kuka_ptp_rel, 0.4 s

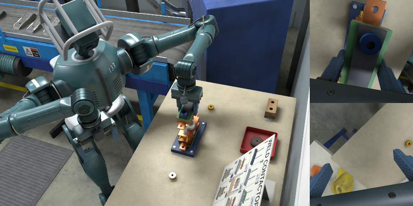R joints 127 42 -99 107 -59 97 -115, 386 -157 276, 0 0 -100, 0 100 0, 110. L joints 117 58 -104 121 -73 90 2, 375 227 172, 1 0 -100, -86 -51 0, 54. Torso joints 366. Base. Camera 1063 -327 1076, -62 37 -69, 59 80 -11

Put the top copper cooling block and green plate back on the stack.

L: PTP_REL {A1 -2.48, A2 0.40, A3 -1.16, A4 1.07, A5 -2.89, A6 -2.27, A7 0.41}
L: GRIP(43.9)
